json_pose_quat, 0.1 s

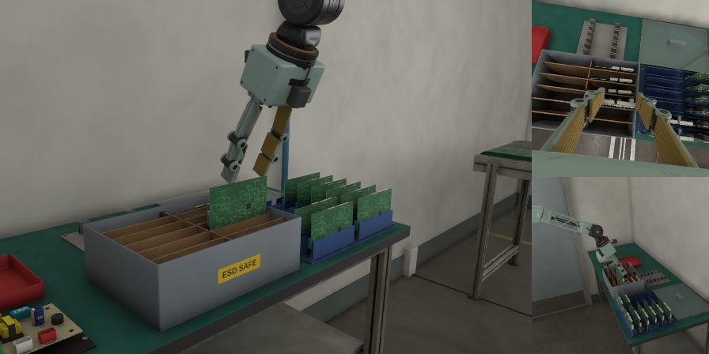R 1124 137 953, 43 0 -90, 1 -100 0, 74. Base. Camera 464 761 1160, 68 -70 -24, -71 -70 2
{"arm": {"position": [1.124, 0.137, 0.953], "rotation": [0.001, -0.976, -0.002, -0.219], "gripper": 0.074}, "base": [0.000, 0.000, 0.000]}

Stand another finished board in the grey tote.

{"arm": {"position": [1.124, 0.137, 0.915], "rotation": [0.001, -0.974, -0.011, -0.228], "gripper": 0.066}}
